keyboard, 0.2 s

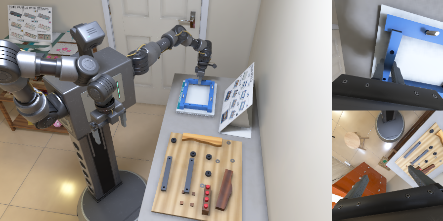R -216 787 747, 0 100 0, 70 0 71, 110. L 223 1224 1646, -7 100 1, -18 0 -98, 19. Base. Camera 1282, -1 67 74, 100 1 0

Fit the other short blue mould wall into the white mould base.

L> f11 x10
